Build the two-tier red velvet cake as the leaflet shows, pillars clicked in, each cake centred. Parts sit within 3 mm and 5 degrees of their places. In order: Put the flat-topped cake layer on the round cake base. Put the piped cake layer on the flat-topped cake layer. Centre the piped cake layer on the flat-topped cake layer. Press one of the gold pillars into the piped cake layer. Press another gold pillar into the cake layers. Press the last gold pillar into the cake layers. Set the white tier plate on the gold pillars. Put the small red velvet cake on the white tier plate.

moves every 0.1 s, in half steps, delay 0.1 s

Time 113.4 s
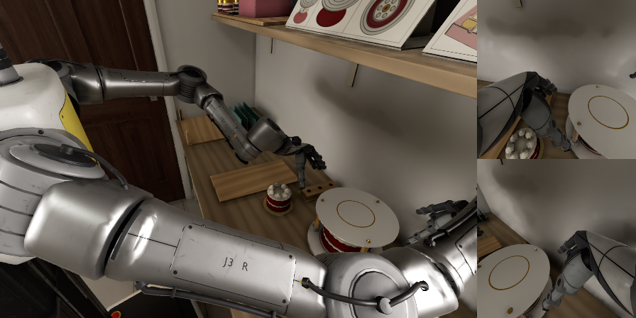C535 R611623347461583539569499572072t509490633i516608635m507547580r489544572e531576283 L555620398540585466434502425104t509510633i525388635m506387635r489386631e449560457

L431496586494528496500e411490590
L429510587494530496500e405494582
L433532584494530498500e406508568
L437550580494528498500e415522551
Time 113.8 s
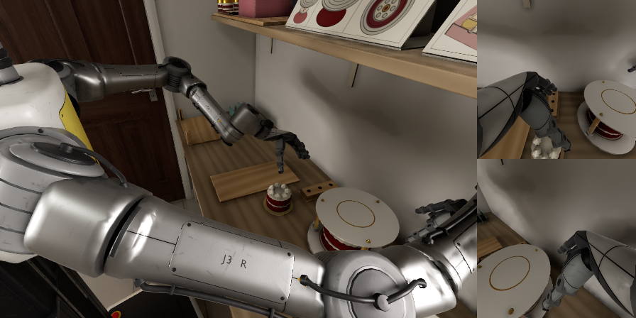C535 R611623347461583539569499572072t509490633i516608635m507547580r489544572e531576283 L541621416535583456420501440104t509510633i525388635m506387635r489386631e430559474

L444566570494524498500e430536534
L455576555494520496500e449548517
L470576530496516498500
L485568509498510498500
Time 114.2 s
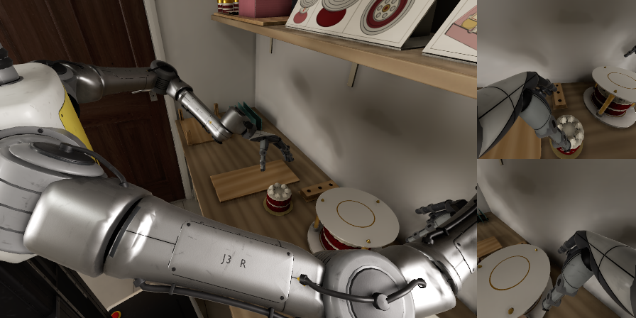C535 R611623347461583539569499572072t509490633i516608635m507547580r489544572e531576283 L531636429527580447411500454104t509510633i525388635m506387635r489386631e418568480

L496552494498506498500
L499538492
L500518494
L498506498
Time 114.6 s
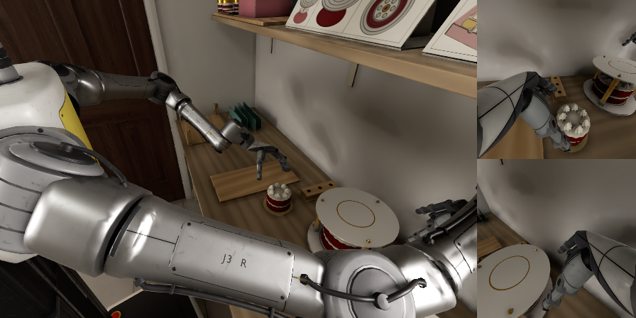C535 R611623347461583539569499572072t509490633i516608635m507547580r489544572e531576283 L530646428525580445409500458104t509510633i525388635m506387635r489386631e417576477

hold
hold
L501512490
L507528480
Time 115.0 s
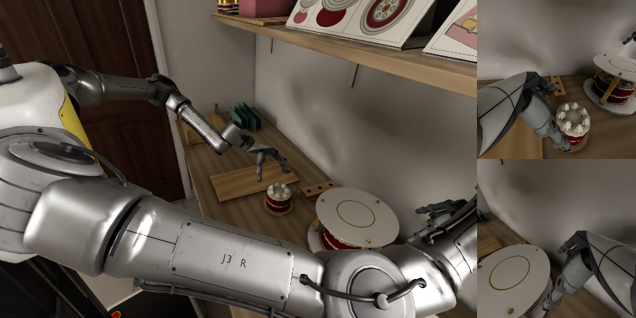C535 R611623347461583539569499572072t509490633i516608635m507547580r489544572e531576283 L531647427526580445409500458104t509510633i525388635m506387635r489386631e418577477

L512542469
L514548465500500500500
L514548465
L510544469
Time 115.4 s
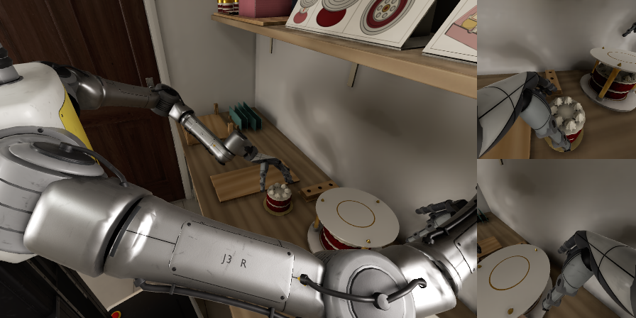C535 R611623347461583539569499572072t509490633i516608635m507547580r489544572e531576283 L534657420525580445409500458104t509510633i525388635m506387635r489386631e421587470

L508534475e518530471
L505524484
L501512492
hold
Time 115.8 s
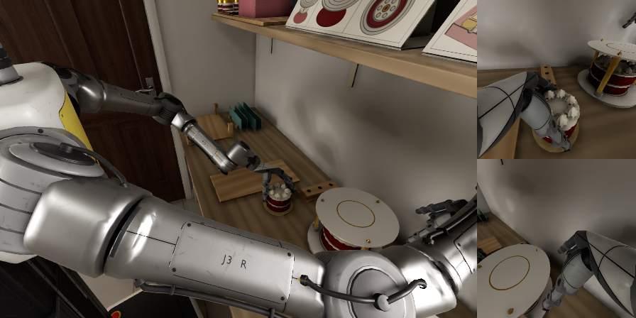C535 R611623347461583539569499572072t509490633i516608635m507547580r489544572e531576283 L536663416525580445409500458104t509510633i525388635m506387635r489386631e423592466

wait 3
Lt501495501i500505501m500502500r500502500
Lt501492501i500508501m500506500r500506500
Lt502490501i500511501m500509501r500509500
Lt500498500i500511500m500511500r500510500
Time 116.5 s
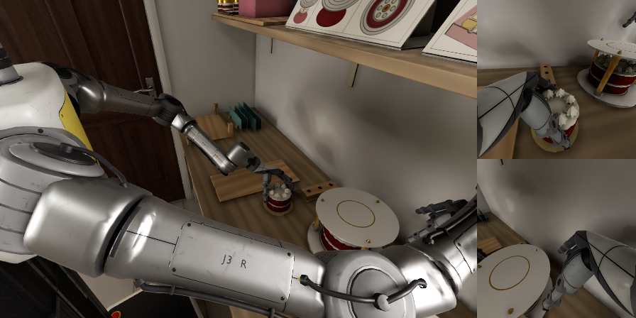C535 R611623347461583539569499572072t509490633i516608635m507547580r489544572e531576283 L536663416525580445409500458096t510505634i525394635m506391635r489390631e423592466

Lt500503500i500498500m500511500r500510500
Lt500497501i500499500m500499500r500505500
Lt501488501i500502500
Lt501482502i499508501m500498500
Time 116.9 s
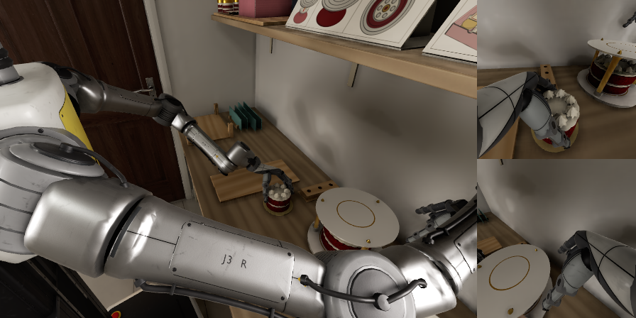C535 R611623347461583539569499572072t509490633i516608635m507547580r489544572e531576283 L536663416525580445409500458093t509505634i525396636m506397636r489400631e423592466

Lt500486501i499507501m500503500r500503500
Lt500488501i499507501m500504500
L500498500498500500500t499489501i500508501m500504500r500505500
Lt499489501
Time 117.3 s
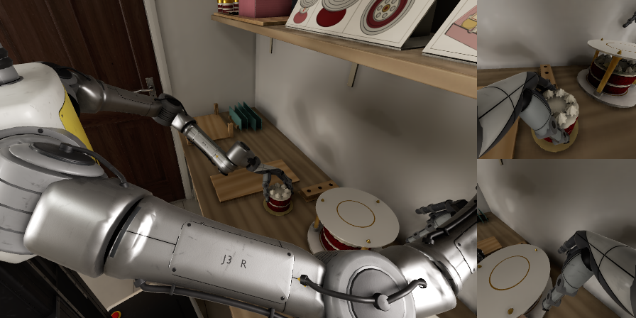C535 R611623347461583539569499572072t509490633i516608635m507547580r489544572e531576283 L536663416525580445409500458086t510500634i525400636m506397635r489401631e423592466

Lt499489501i500506501m500502500r500504500
Lt499488500m500502500r500504500
Lt499489500
Lt499489500
L496494500t498489500i500506500m500503500r500504500
L496482500500498500500t498489500
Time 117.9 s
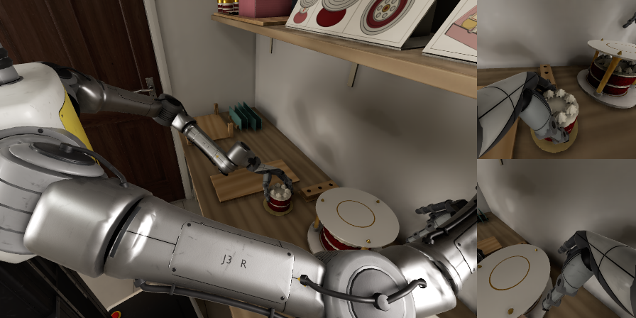C535 R611623347461583539569499572072t509490633i516608635m507547580r489544572e531576283 L536663416526579445409500458082t511498634i525401636m506398635r489403631e423592466

L498464500500496500500t498489500i500506500m500503500r500504500
L500442496500494500500t498488500i500506500m500503500r500504500
L503426492500490500500t498488500i500506500
L511412485500488500500t498488500i500506500m500503500r500504500e525448512
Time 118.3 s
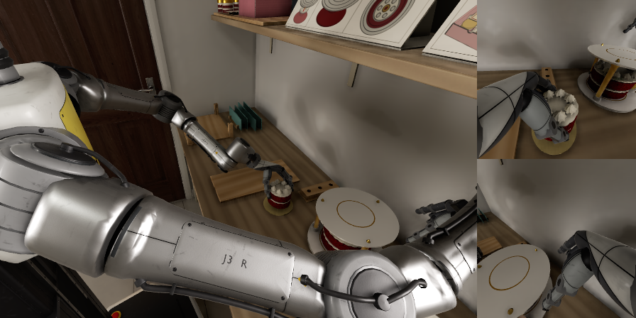C535 R611623347461583539569499572072t509490633i516608635m507547580r489544572e531576283 L536655416528579446411500454079t511497634i525403636m506400636r489404631e424586469

L519404479500486500500t497488500i500506500m500503500e536440506
L526402470500486500500t497488500i500506500m500503500r500504500
L532404466500486500500t497488500i500506500
L538410460500484500500t497488499e559450476
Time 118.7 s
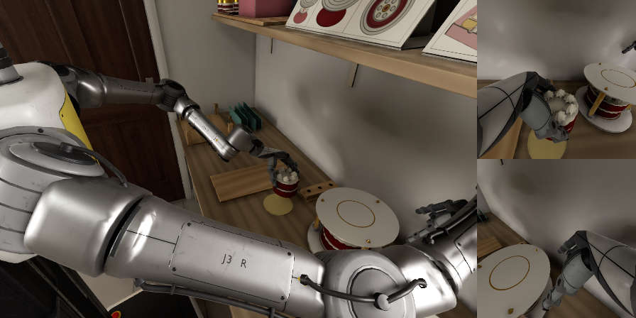C535 R611623347461583539569499572072t509490633i516608635m507547580r489544572e531576283 L541636411533579449416500445077t511496634i525404636m506401636r489405631e431575469

L545414453502484500500t497488499i500506500m500503499r500504500
L555428446502484500500t496488499
L562442438500482500500t496488500e574476435
L566460434500482500500t496488500e577484421
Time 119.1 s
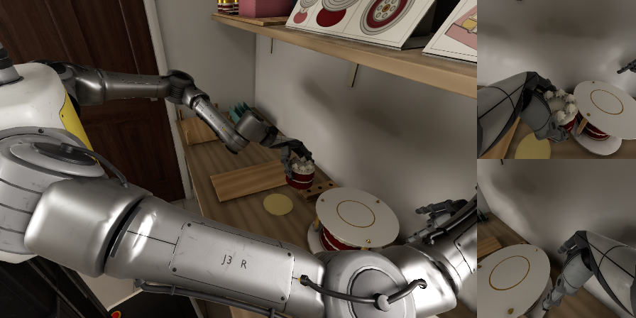C535 R611623347461583539569499572072t509490633i516608635m507547580r489544572e531576283 L553620401539579454424500435076t511495634i525405635m506402635r489406631e445567460

L570470429500484500500t496486499i500508500m501504500r500504500e576490409
L572482429500484500500t496486499e574500397
L574490429502484498500t495487499e567504388
L572496429502486498500t495487499e563504380
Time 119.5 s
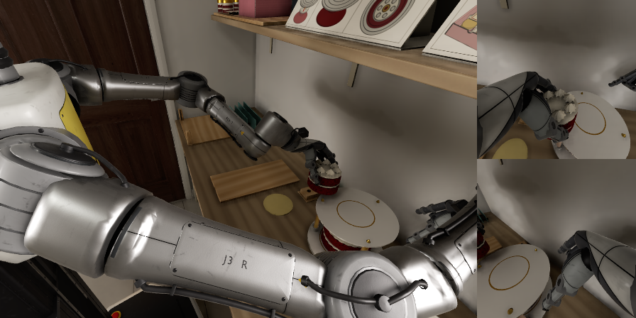C535 R611623347461583539569499572072t509490633i516608635m507547580r489544572e531576283 L568615386544580458432499427074t511494634i525406635m507403635r489407631e459566439

L568498432502486498500t495487499e552504374
L557504442500486498500t495487499i500506500e541500383
L543508455500488498500t494487499e530492398
L526514474500490498500t494487499r500504500e523490420
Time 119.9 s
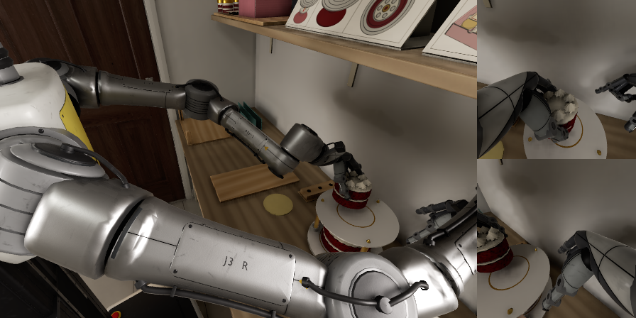C535 R612623347461583539569499572072t509490633i516608635m507547580r489544572e531576283 L582616372547580463439499421073t511494633i525406635m507403635r489407631e468565417

L513516487502492498500t494487499e512498441
L504516496t494488499m499503500e505506460
L498516498t493488499e504508472
L496508500500498500500t493488499e503504480
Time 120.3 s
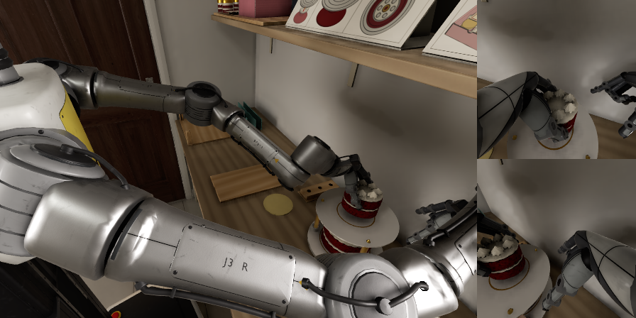C535 R611623347461583539569499572072t509490633i516608635m507547580r489544572e531576283 L586620369549580465443500418073t511494633i525406635m507404635r489408631e469564409

Lt493487499e501504484
Lt493487499r501503500
L494496502t493487499
Lt493487499
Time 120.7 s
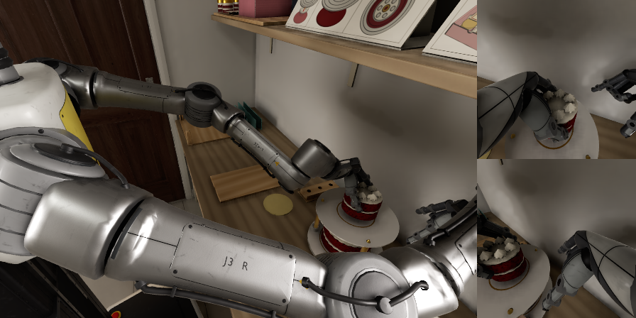C535 R611623347461583539569499572072t509490633i516608635m507547580r489544572e531576283 L586621369549580465443500418073t511494633i525406635m506404635r489408631e469564409

Lt493488499
Lt493488499
Lt493488499m500502500
Lt493488499
L492494502t493488499
Lt493488499
Lt493488499
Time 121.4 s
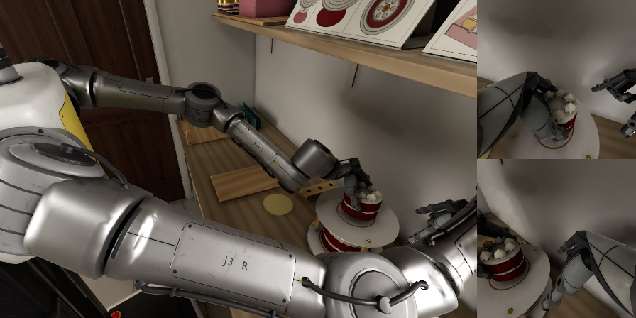C535 R611623347461583539569499572072t509490633i516608635m507547580r489544572e531576283 L586621369550580466443500418072t511494633i526406635m507404635r490408631e469564410

Lt493488499
Lt493488499
L496500498504500500500t493488499
L496504498508500503500t493488499m501503500
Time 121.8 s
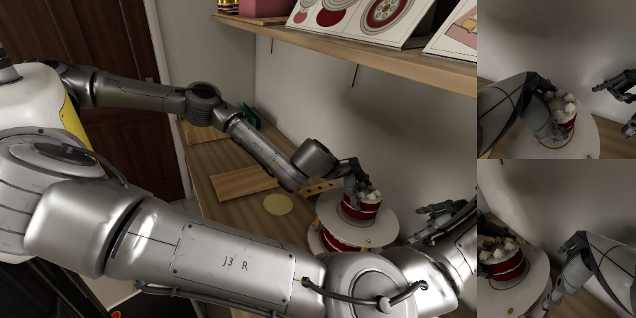C535 R611623347461583539569499572072t509490633i516608635m507547580r489544572e531576283 L586621369549580466443500418072t511494633i526406635m507404635r490408631e469564409

L494506498510500503500t493488499
L494508500t493488499
L494510500t493488500
L494510502t493487500
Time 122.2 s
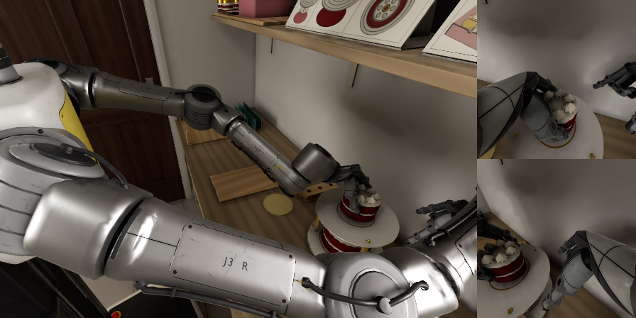C535 R611623347461583539569499572072t509490633i516608635m507547580r489544572e531576283 L586624369548582470443503418072t511494633i526407635m508404635r490408631e469566406

L494506500t493487499
L494502500t493487499
Lt493487499
Lt493488499
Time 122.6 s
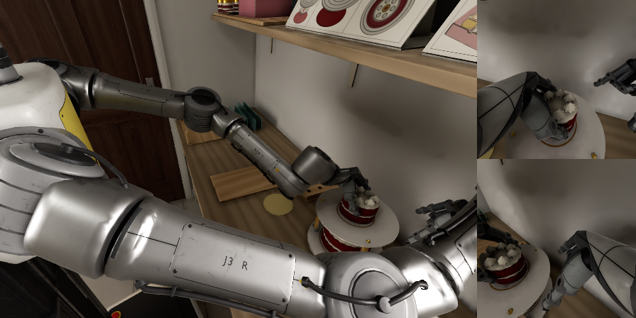C535 R611623347461583539569499572072t509490633i516608635m507547580r489544572e531576283 L586625369548582470443503418072t511493634i526407635m508404635r490408631e469567405

L496498502t493488499i500506500
Lt493488499
Lt493488499
L496498500t497494500i500503500m500501500r500502500
Lt500500501i499500500m500499500r499500500
Lt500501500i500499500r500499500
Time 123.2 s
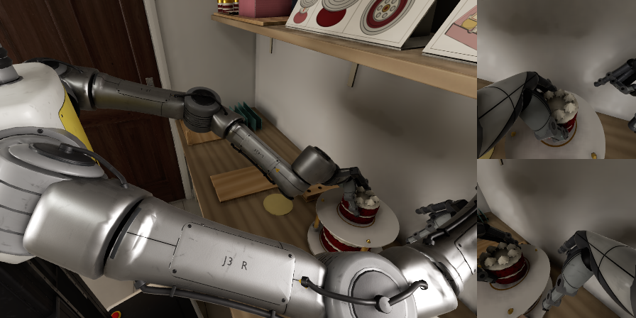C535 R611623347461583539569499572072t509490633i516608635m507547580r489544572e531576283 L586626369548582470443503418073t511494634i526407635m508404635r490408631e469567405

Li500499500m500499500
Lt500500499i500499500m500499500r501498500
L494498500i500499500m500499500
Lt499504500i500495500m500495500r500494500
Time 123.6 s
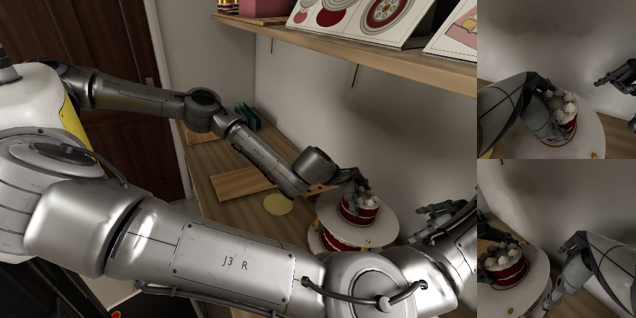C535 R611623347461583539569499572072t509490633i516608635m507547580r489544572e531576283 L586626369548582470443503418077t511496633i526404635m508402636r490406631e469567405

Lt499508501i500490500m499491500r499489500
Lt498512500i499487500m499488500r499486500
Lt498510499i499492500m499489499r499488500
Li499494499m500494499r499492500
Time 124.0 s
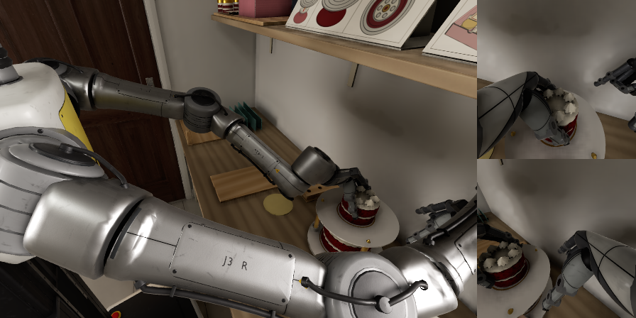C535 R611623347461583539569499572072t509490633i516608635m507547580r489544572e531576283 L586626369548582470443503418099t509506634i525391635m507391636r489393632e469567405

Lm500498500
Lt500501500
hold
hold
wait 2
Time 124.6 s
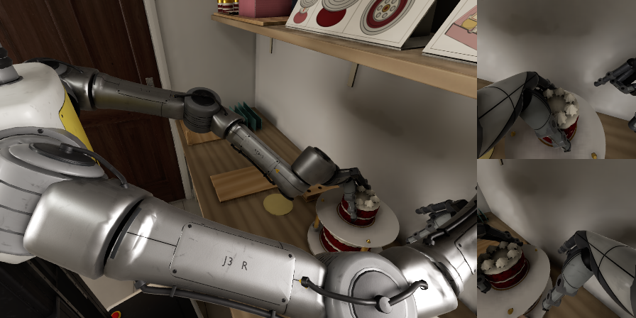C535 R611623347461583539569499572072t509490633i516608635m507547580r489544572e531576283 L586626369548582470443503418104t509510633i525388635m507387635r488387632e469567405

hold
R492494495 L492488502
R489490483 L488474505
R484484469 L485458509e503470524
R479478457 L481444511e504456532
